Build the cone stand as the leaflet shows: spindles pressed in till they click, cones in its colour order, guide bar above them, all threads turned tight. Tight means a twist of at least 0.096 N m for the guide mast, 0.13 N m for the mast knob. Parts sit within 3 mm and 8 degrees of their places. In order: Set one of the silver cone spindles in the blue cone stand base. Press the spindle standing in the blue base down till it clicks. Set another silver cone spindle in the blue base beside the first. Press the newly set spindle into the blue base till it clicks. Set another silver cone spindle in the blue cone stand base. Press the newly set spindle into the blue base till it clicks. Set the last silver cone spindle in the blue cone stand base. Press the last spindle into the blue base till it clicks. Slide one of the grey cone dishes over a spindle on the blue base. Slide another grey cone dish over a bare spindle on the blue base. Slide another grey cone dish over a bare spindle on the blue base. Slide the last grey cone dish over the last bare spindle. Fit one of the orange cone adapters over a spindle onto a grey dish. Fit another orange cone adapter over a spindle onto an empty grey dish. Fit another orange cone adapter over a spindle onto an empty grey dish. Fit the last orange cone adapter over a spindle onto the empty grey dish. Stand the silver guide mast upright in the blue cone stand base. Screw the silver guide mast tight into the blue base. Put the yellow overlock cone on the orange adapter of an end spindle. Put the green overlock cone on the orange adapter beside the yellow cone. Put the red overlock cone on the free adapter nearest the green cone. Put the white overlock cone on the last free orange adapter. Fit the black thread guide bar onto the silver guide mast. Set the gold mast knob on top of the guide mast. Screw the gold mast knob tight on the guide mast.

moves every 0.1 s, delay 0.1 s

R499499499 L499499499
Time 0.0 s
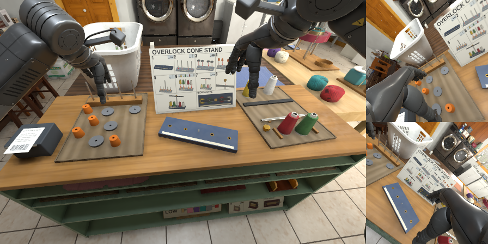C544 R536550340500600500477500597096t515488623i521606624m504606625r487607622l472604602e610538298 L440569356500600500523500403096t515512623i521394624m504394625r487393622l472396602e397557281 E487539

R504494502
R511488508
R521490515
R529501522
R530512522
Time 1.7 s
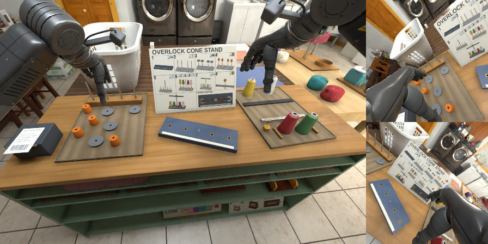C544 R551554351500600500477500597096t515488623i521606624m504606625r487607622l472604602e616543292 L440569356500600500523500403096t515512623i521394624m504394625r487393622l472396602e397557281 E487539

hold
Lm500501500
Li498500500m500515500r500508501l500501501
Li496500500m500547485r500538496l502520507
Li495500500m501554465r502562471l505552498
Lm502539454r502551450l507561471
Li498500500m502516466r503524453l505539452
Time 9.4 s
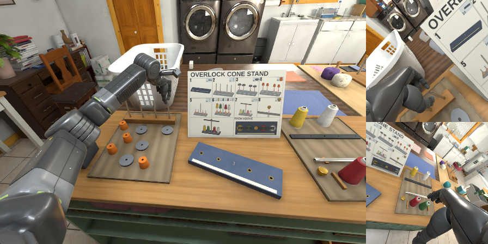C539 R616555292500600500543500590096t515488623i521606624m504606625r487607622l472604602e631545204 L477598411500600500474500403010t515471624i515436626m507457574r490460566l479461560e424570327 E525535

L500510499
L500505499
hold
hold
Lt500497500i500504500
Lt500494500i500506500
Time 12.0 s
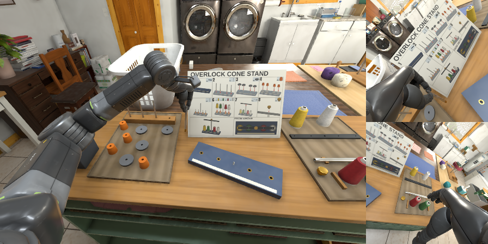C539 R616555292500600500543500590096t515488623i521606624m504606625r487607622l472604602e631545204 L502588374501600503443503418000t515463624i517445626m507455563r490458556l478459551e420572326 E525535

L536499460500514500500t502491498r500498499l500499500e515501505
L538500461500515500500
L538500463500515499500
L539501464500515499500
L540502466500514499500
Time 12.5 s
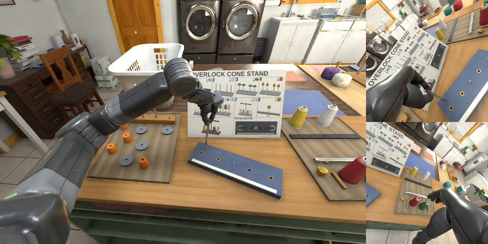C539 R616555292500600500543500590096t515488623i521606624m504606625r487607622l472604602e631545205 L522588354503600503424504435000t515464625i517445626m507455563r490457556l478458551e431573329 E525535

L542502467500514499500
L543502469501514499500
L543502470501514499500
L544503471500513499500
L545504473500512499500e538500499
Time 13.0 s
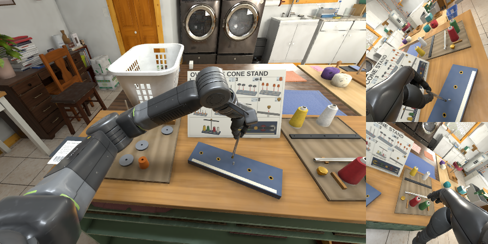C539 R616555292500600500543500590096t515488623i521606624m504606625r487607622l472604602e631545205 L545590338504600503410505456000t515464625i517445626m507455563r490457556l478458551e450575331 E525535

L545505474500511499500e538499497
L543505476500510499500
L539507479500509499500
L531509483501507499500
L522509488501504498500
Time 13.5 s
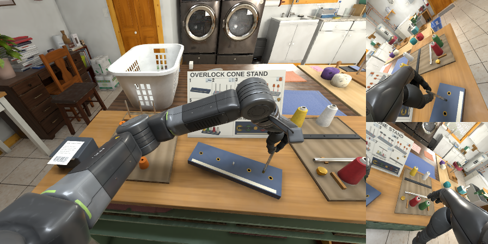C539 R616556292500600500543500590096t515488623i521606624m504606625r487607622l472604602e630545205 L566594328505600502404505472000t515464625i517445626m507455563r490457556l478458551e465575329 E525535

L511505494500502499500
hold
R498498499
L498499499
hold
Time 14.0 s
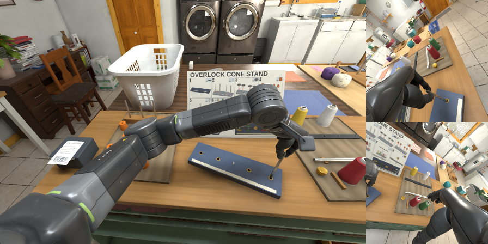C539 R616556292500600500543500590096t515488623i521606624m504606625r487607622l472604602e630545205 L570596326506600502404506474000t515464625i517445626m507455563r490457556l478458551e471577327 E525535

L499501499
L499503500
L499504500
L499504500
L498504499
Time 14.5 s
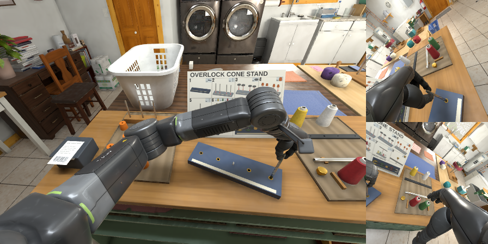C539 R616556292500600500543500590096t515488623i521606624m504606625r487607622l472604602e630545205 L570598326506600502404506474000t515464625i517445626m507455563r490457556l478458551e470578327 E525535

L498504499
L499503500
L499503500
L499504499
L498504499
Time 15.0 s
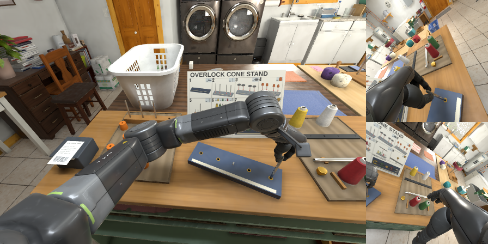C539 R616556292500600500543500590096t515488623i521606624m504606625r487607622l472604602e630545205 L570601326506600502404506474000t515464625i517445626m507455563r490457556l478458551e470579326 E525535

hold
Lt503491497i501509497
hold
hold
hold
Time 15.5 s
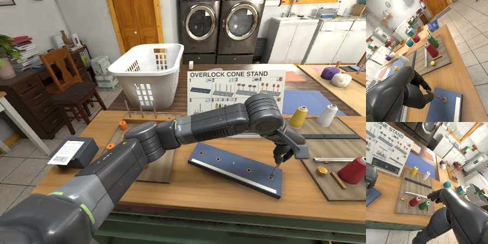C539 R616556292500600500543500590096t515488623i521606624m504606625r487607622l472604602e630545205 L570602326506600502404506474000t517463624i516445626m507455563r490457556l478458551e470580326 E525535

hold
hold
L498499500
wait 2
Lt500491497
Lt500493498i501507498
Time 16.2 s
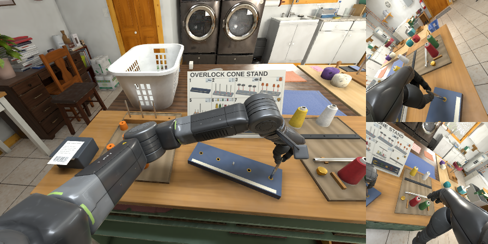C539 R616556292500600500543500590096t515488623i521606624m504606625r487607622l472604602e630545205 L570602326506600502404506474000t517463624i516445626m507455563r490457556l478458551e469580326 E525535

Lt500498499i500502499
Lt501501500i500499500
Lt501501500i500499500
Lt501502500i500498500
Lt500502500i500498500
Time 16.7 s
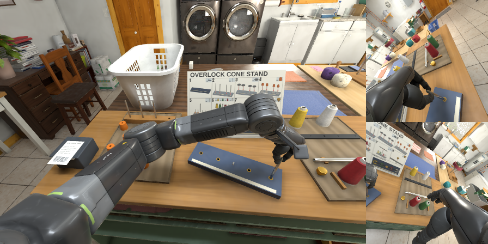C539 R616556292500600500543500590096t515488623i521606624m504606625r487607622l472604602e630545205 L570602326506600502404506474001t517466625i516443626m507455563r490457556l478458551e469580326 E525535

Lt500505500i499493500m500500502r500501501l500501501
Lt499506500i499492499m500502504r500501502l500500503
Lt499504500m500501507r500502506l500501504
Lm500500504r500501504l501502506
Lt499500500m500500502r500501506
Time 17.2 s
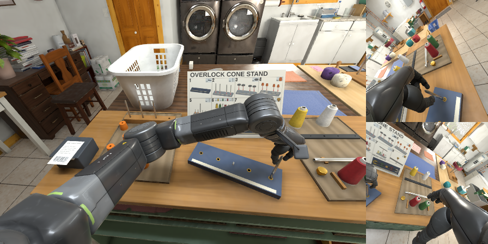C539 R616556292500600500543500590096t515488623i521606624m504606625r487607622l472604602e630545205 L570602326506600502404506474011t516471625i515435625m507457569r490459561l478460556e469580326 E525535

L498500498500500501500m500500502r500501505l500500502
L498500496500500502500r500501503l500500502
L498501494500500502500i500501500m500500502r500500502
L498501494499500502500m499500502r500500501
L497501495499500502500m499500502l501501501
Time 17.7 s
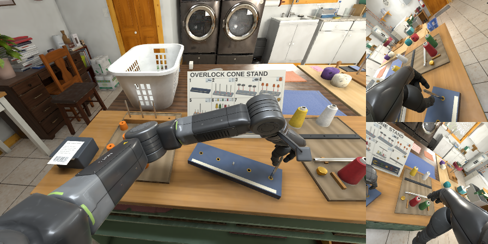C539 R616556292500600500543500590096t515488623i521606624m504606625r487607622l472604602e630545205 L570603324503600501403503474010t515471625i515435625m507457571r490460566l478460559e470580326 E525535

L498501496499500502500m500500502
L498503497m500499502
L499504498500500501500
L499504499
L499504499
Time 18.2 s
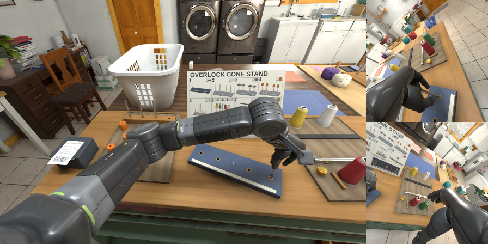C539 R616556292500600500543500590096t515488623i521606624m504606625r487607622l472604602e630545205 L569604323500600501403500474011t515471625i515435625m506456574r490460566l479461560e471580326 E525535

L498505499
L498506500
L498508500m500500502
L498510500m500500503
L498511500
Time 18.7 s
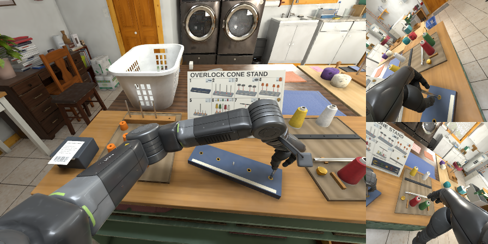C539 R616556292500600500543500590096t515488623i521606624m504606625r487607622l472604602e631545205 L570605323501600501403502474010t515471625i515436625m506457571r490460566l479461560e471581326 E525535

L498512501
L497512500
Lm499500507
Lm499500508
hold
L499500501500500500500m500500509
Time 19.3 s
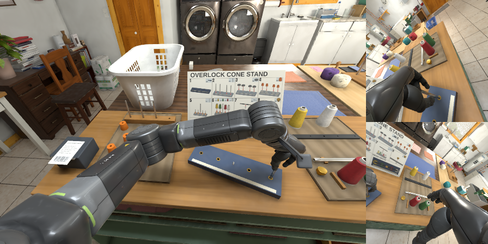C539 R616556292500600500543500590096t515488623i521606624m504606625r487607622l472604602e631545205 L570606323502600502403502474010t515471625i515436625m506457570r490460566l479461560e471581326 E525535

L498500500499500501500m500499508
Lm500498507
R499499500
hold
hold
L498489500
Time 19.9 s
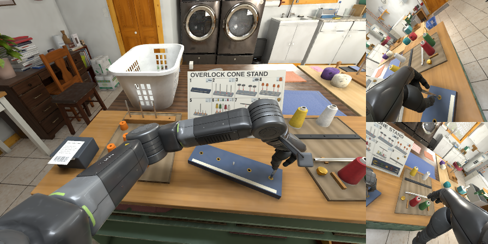C539 R616556292500600500543500590096t515488623i521606624m504606625r487607622l472604602e631545205 L570605323502600502403502474010t515471625i515436625m506457575r490460566l479461560e471581326 E525535

L497476501500500500500m500498504
L489466507501498499500m500499499
L478467515501495500500m500499497
L467475525500492500500m500500497
L461484530499490500500m500501498
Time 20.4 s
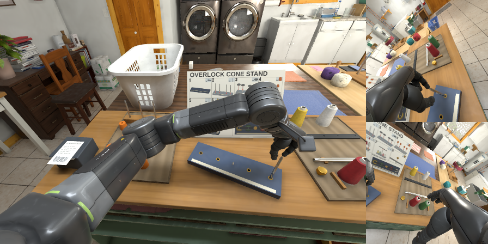C539 R616556292500600500543500590096t515488623i521606624m504606625r487607622l472604602e630545205 L564592327502600502405502470011t515471625i515436625m506455577r490460566l479461560e466574329 E525535

L458491533499489500500m500501498
L459493533500489500500
L459495533500488500500e465496503
L459496532500487501500
L457496533500486501500
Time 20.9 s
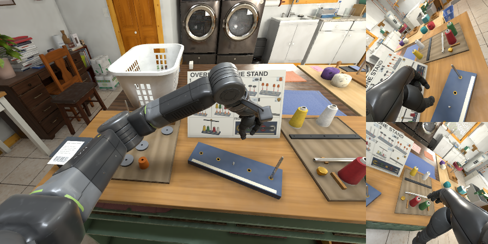C539 R616556292500600500543500590096t515488623i521606624m504606625r487607622l472604602e630545204 L543588344502600502413502451010t515471625i515436625m506456575r490460566l479461560e447573331 E525535

L458497533500486500500
L458497534500485500500
L458497534499485500500
L459498533499485500500
L458499533500485500500
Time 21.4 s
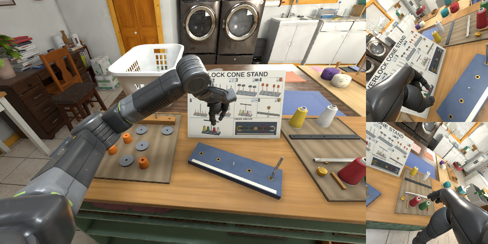C539 R616556292500600500543500590096t515488623i521606624m504606625r487607622l472604602e631545204 L522587362501600501429502430010t515471625i515436625m506456575r490460566l479461560e432573330 E525535

L458499533500485501500
L458499533500485501500e478494496
L459499533500485500500e479494495
L458499533500485500500
L459500532500485500500
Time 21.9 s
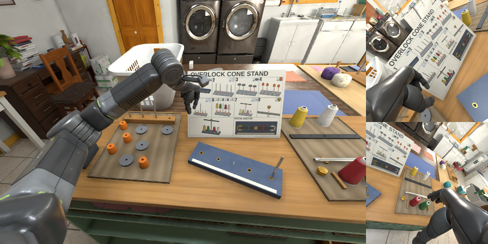C539 R616556292500600500543500590096t515488623i521606624m504606625r487607622l472604602e631545204 L500587379500600501450501413010t515471625i515436625m506456575r490460566l479461560e421570327 E525535

L459501532500486500500
L459501533500487500500
L458502533500487500500
L459502533501487500500
L459503532501488500500
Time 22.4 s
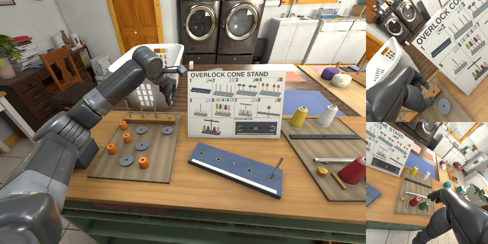C539 R616556292500600500543500590096t515488623i521606624m504606625r487607622l472604602e631545204 L479588397501600500473500404010t515471625i515436625m506456575r490460566l479461560e416569325 E525535

L461504531500490500500
L464505528500491500500e499494501
L472507523501493500500
L480508515501495501500
L489505507
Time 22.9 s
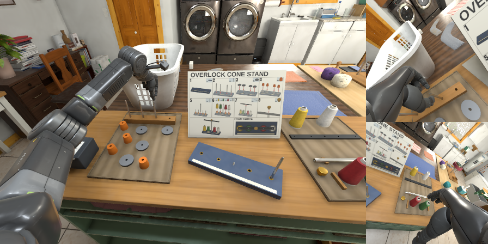C539 R616556292500600500543500590096t515488623i521606624m504606625r487607622l472604602e631545204 L461592412501600500489500401010t515471625i515436625m506456575r490460566l479461560e416568325 E525535

L496501502
hold
hold
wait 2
L501499499
hold
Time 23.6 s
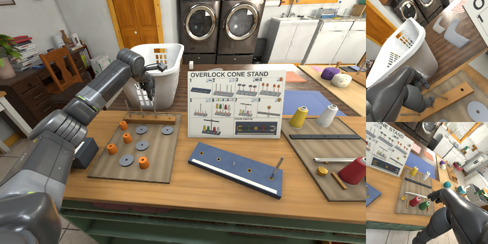C539 R616556292500600500543500590096t515488623i521606624m504606625r487607622l472604602e631545204 L459593413500600500491500400010t515471625i515436625m506456575r490460566l479461560e416568325 E525535

hold
hold
L500506498
L500514498
L500518499
L500516499
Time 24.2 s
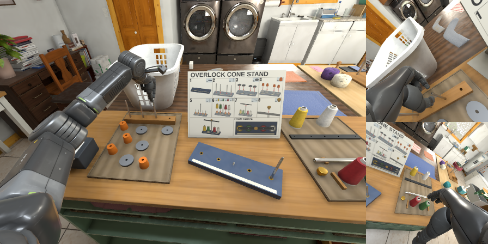C539 R616556292500600500543500590096t515488623i521606624m504606625r487607622l472604602e631545204 L460596413500600500491500400010t515471625i515436625m506456575r490460566l479461560e416569325 E525535

L500512499
L499509499
L499504499
hold
hold
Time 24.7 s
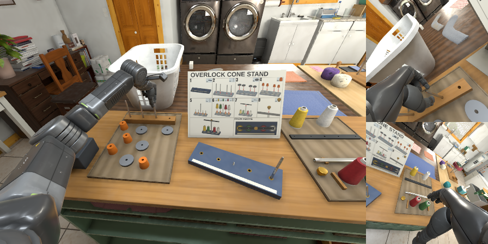C539 R616556292500600500543500590096t515488623i521606624m504606625r487607622l472604602e631545204 L459602413500600500491500400010t515471625i515436625m506456575r490460566l479461560e415572324 E525535

hold
Lt500494500i500504500
hold
Lt500494500i500504500
Lt500495500i501504500
Lt500495500i501504500
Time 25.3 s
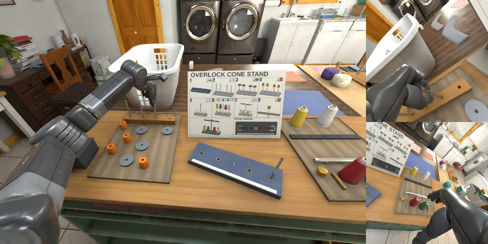C539 R616556292500600500543500590096t515488623i521606624m504606625r487607622l472604602e631545204 L459602413500600500491500400001t515464625i516441625m506456575r490460566l479461560e415572324 E525535

Lt500495500i501504500
Lt500499500i500501500
Lt500495498i500505498m500500499r500500499l500500499
Lt501491496i501509496m500500497r500500497l500500497
Li501508497l501500497
L500492499i501508498m500500497r500500497l501499497
L500481499m500500497r500500497l501499497
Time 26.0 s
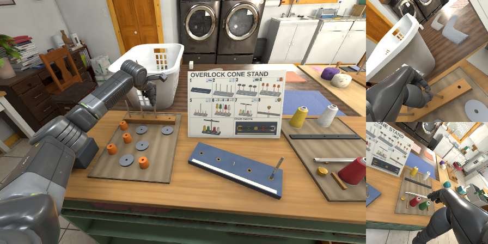C539 R616556292500600500543500590096t515488623i521606624m504606625r487607622l472604602e631545204 L459602413500600500491500400000t515462624i516443625m506456572r490460563l479461557e415572324 E525535

L504473496500501500500m500500497r500500497
L509472492500503500500m500500497r500500497l500500498
L520476483500506500500
L531482473500509500500m500500497r500499497l500500498
L539489466500511500500e499500499
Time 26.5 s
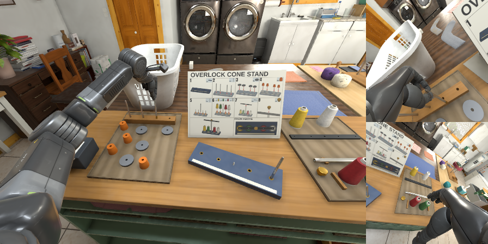C539 R616556292500600500543500590096t515488623i521606624m504606625r487607622l472604602e631545204 L465591408500600500485500401000t515462624i516443626m506456568r490460559l479460554e416569325 E525535

L542493464500513499500m500500497l500499498e500501500
L543494463501515499500m500500497r499499499e502502501
L542496463501516500500
L542497464500517500500
L543499464500518499500t500492498m500499499r500499499l500499499
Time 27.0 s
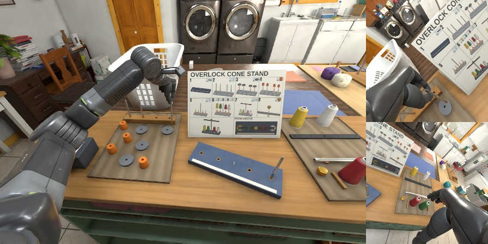C539 R616555292500600500543500590096t515488623i521606624m504606625r487607622l472604602e631545204 L487588390500600502460502408000t515461624i516443626m507455564r490458557l478459551e418570325 E525535

L542499464500518499500
L542499463500518499500
L542500463501519499500
L543501463501519499500
L542501464500518499500e521502505
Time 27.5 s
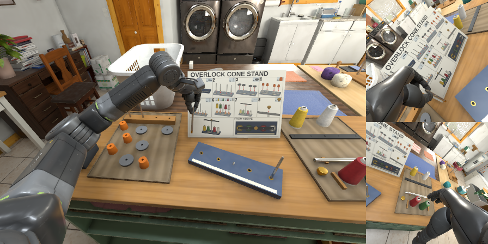C539 R616556292500600500543500590096t515488623i521606624m504606625r487607622l472604602e631545204 L510588371502600503432504426000t515462624i516443626m507454563r490458556l478458551e426573328 E525535

L542501464500518499500
L542502464500518499500
L541504464500517499500
L541504465500516499500
L541504464501515499500
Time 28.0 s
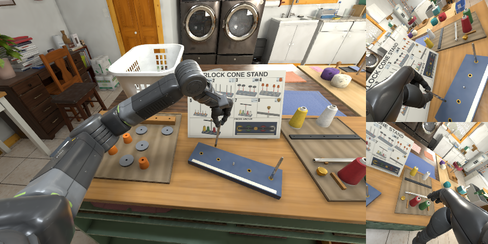C539 R616556292500600500543500590096t515488623i521606624m504606625r487607622l472604602e631545204 L532590353504600502413505451000t515462624i516443626m507454563r490458556l478458551e440576330 E525535

L540505465501514499500
L539506466500512499500
L533508471500510499500
L525510478500508499500
L514508487
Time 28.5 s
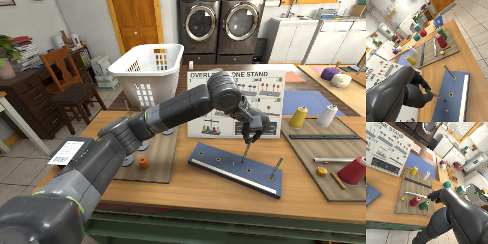C539 R616556292500600500543500590096t515488623i521606624m504606625r487607622l472604602e630545205 L552594336505600502404506472000t515462624i516443626m507454563r490458556l478458551e455579329 E525535

L505504494500502499500
hold
hold
hold
Lt502492498r500499500
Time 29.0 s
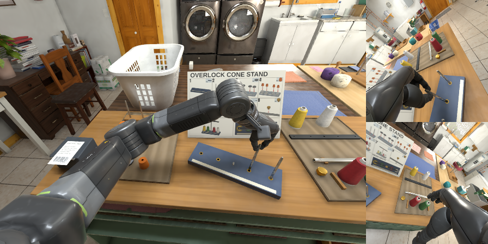C539 R616556292500600500543500590096t515488623i521606624m504606625r487607622l472604602e631545205 L555596334506600502403506475000t515462624i516443626m507454563r490458556l478458551e456580329 E525535

hold
L498499500
hold
L498498500
hold
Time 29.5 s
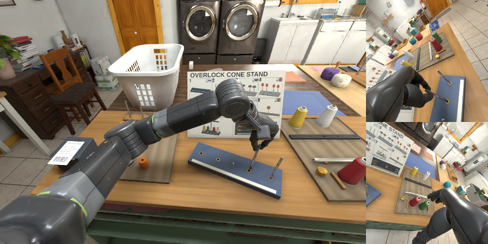C539 R616556292500600500543500590096t515488623i521606624m504606625r487607622l472604602e630545205 L555596334506600502403506475000t515462625i516443626m507454563r490457556l478458551e456580329 E525535

hold
L498501499e498498501
L497502499
L497501499
hold
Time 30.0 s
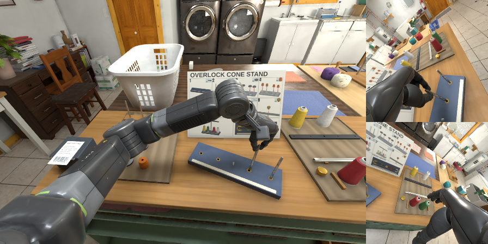C539 R616556292500600500543500590096t515488623i521606624m504606625r487607622l472604602e630545205 L554597334506600502403506475000t515462625i516443626m507454563r490457556l478458551e455579329 E525535

hold
hold
L499500499
L499502498
L499503498
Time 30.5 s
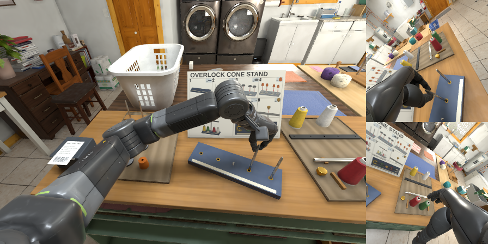C539 R616556292500600500543500590096t515488623i521606624m504606625r487607622l472604602e630545205 L554597334506600502403506475000t515462625i516443626m507454563r490457556l478458551e455580329 E525535

L498503499
L498503500
L498504500
L499504499
L499504499
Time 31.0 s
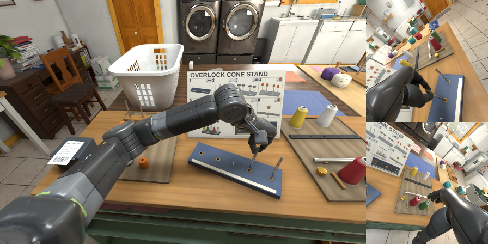C539 R616556292500600500543500590096t515488623i521606624m504606625r487607622l472604602e630545205 L554600333506600502403506475000t515462625i516443626m507454563r490457556l478458551e454581329 E525535

L499504499
L499503500
L499501500
hold
hold
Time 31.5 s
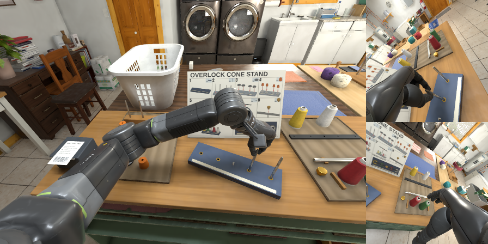C539 R616556292500600500543500590096t515488623i521606624m504606625r487607622l472604602e630545205 L554602333506600502403506475000t515462625i516443626m507454563r490457556l478458551e454582328 E525535

Lt501494498i501507498
Lt500498499i500502499
Lt500501500i500499500
Lt500501500
Lt500502500i500498500
Lt500502500i499498500
Lt500506500i499494500m500500502r500501501l500501501
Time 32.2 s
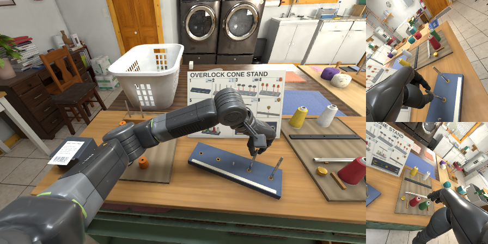C539 R616556292500600500543500590096t515488623i521606624m504606625r487607622l472604602e630545205 L554602333506600502403506475002t515464625i516441626m507454563r490457556l478458551e454582328 E525535

Lt500507500m500499504r500500503l501503503
Lm500501505r500501504l500501504
Lm500502507r500503504l500501503
Lm500502505r500502505l501500505
Lm500501504r500500504
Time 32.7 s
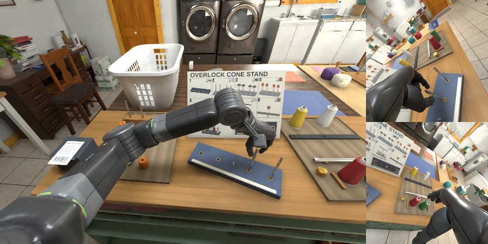C539 R616556292500600500543500590096t515488623i521606624m504606625r487607622l472604602e630545205 L554602333506600502403506475010t515471625i515435626m507456571r490460562l478461556e454582328 E525535

L498500499r500499503l501500504
L498500498500500501500m499500502r500500502l500500502
L498501496499500503500
L498501495499500503500r500501501
L498502495499500503500m500500501
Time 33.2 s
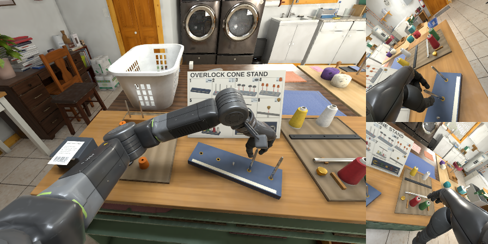C539 R616556292500600500543500590096t515488623i521606624m504606625r487607622l472604602e630545205 L554602332503600501403503475010t515471625i515435626m506457573r490460565l479461559e455582329 E525535

L498503496499500503500
L498504497
L498504498500500501500
L498505499
L499505499
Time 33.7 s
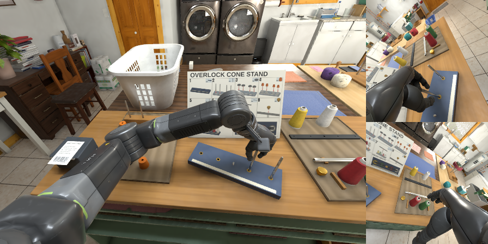C539 R616556292500600500543500590096t515488623i521606624m504606625r487607622l472604602e630545205 L553605331500600500403500475010t515471625i515435626m506457574r490460566l479461559e456582328 E525535

L499506499
L498508499
L498510500m500499503
L498511500
L498513499
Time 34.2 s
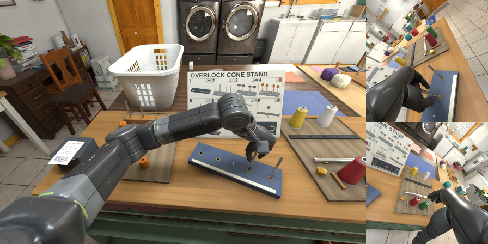C539 R616556292500600500543500590096t515488623i521606624m504606625r487607622l472604602e631545205 L554606332501600501403501475010t515471625i515436626m506457570r490460566l479461559e456583328 E525535

Lm500499505
hold
L499500501500500500500
Lm499499507
L500501500m499499507
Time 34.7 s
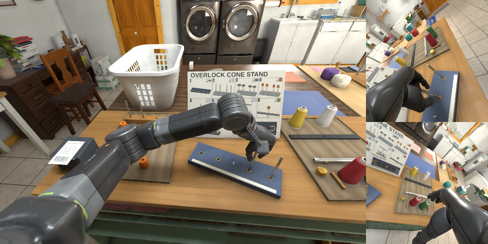C539 R616556292500600500543500590096t515488623i521606624m504606625r487607622l472604602e631545205 L554605332502600502403502475010t515471625i515436626m506457572r490460566l479461559e456583328 E525535

Lm499499507
hold
hold
L500488500500500499500
L498473502501500498500m500498504
